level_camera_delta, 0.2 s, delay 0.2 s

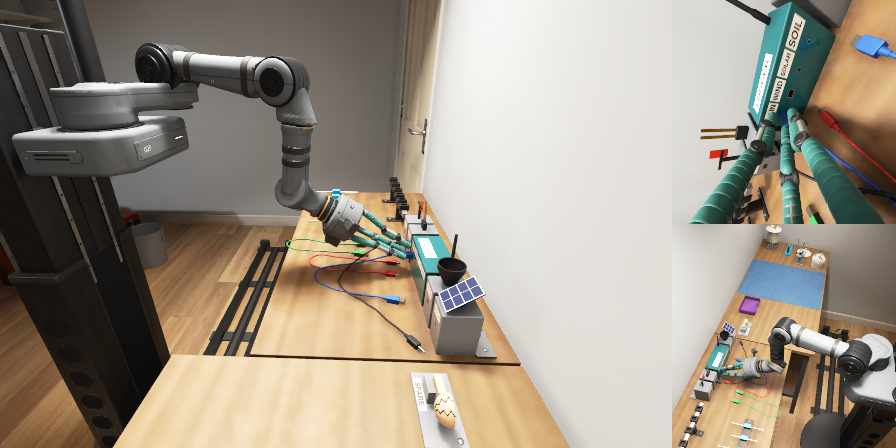R 161 394 690, 87 49 -5, -29 42 -86, 19. Base. Camera 457, 0 42 91, 100 1 0

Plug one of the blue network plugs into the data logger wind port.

R498501500500500500510 B500500500
